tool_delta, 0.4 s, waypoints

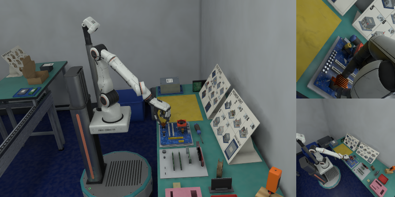R 17 991 1545, 0 99 -15, 100 0 -2, 12, tips 21 43 176, 22 88 178, 10 64 89, -15 61 79, -31 59 72. Base. Camera 1048, -4 46 89, 100 9 0

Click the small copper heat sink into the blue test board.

R502500505500500501488t503517496i503483495m500499501r500500500l501499501
